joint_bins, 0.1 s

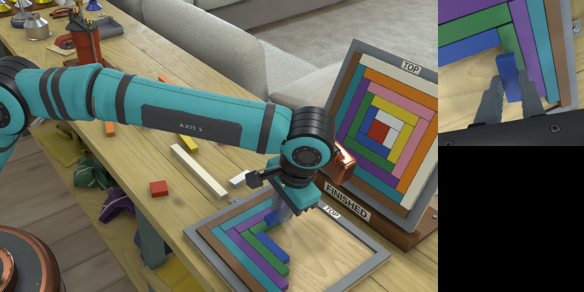R joints 40 31 66 10 92 -44, 742 -530 65, -1 23 -97, -5 97 23, 20. Base. Camera 329 -1047 719, 37 71 -60, 88 -47 -1

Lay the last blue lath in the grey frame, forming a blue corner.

128 129 126 129 130 125 0 128 128 128
